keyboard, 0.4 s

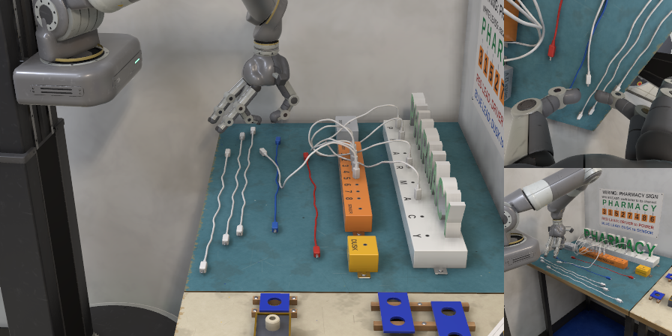R 10 768 1836, -3 100 -1, -94 -3 -34, 21, tips 0 -24 158, 30 125 157, 0 21 160, -30 124 157. Base. Camera 1660, -1 44 90, 100 3 0

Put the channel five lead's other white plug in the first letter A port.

> a7 f55 w6 k1
